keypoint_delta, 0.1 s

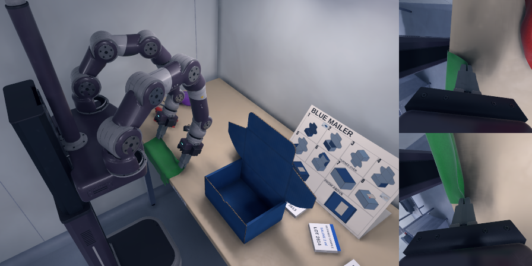R -98 921 854, -41 88 -25, 75 48 46, 2. L -217 920 1044, -41 88 -26, 75 48 46, 2. Base. Camera 951, -2 66 75, 100 3 0

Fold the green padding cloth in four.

R518502511497498498504502502 L518502511503502502496498498 B500500500
